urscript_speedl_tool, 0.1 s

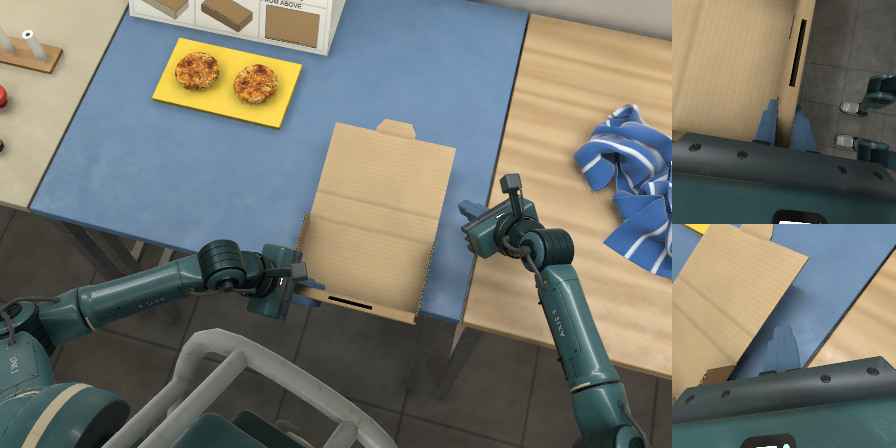R 189 1119 521, -41 66 63, 85 2 53, 0. L -70 1156 384, 60 80 5, -26 25 -93, 17. Base. Camera 1184, -3 91 40, 100 3 0

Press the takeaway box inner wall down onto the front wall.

speedl(in_tool([-0.001, 0.107, 0.156, 0.10, 0.39, -0.13]), a=5) # right
rq_move(255) # right
speedl(in_tool([0.009, 0.037, -0.008, 0.11, -0.03, 0.07]), a=5) # left
rq_move(255) # left
set_base([0.000, 0.000, 0.00])
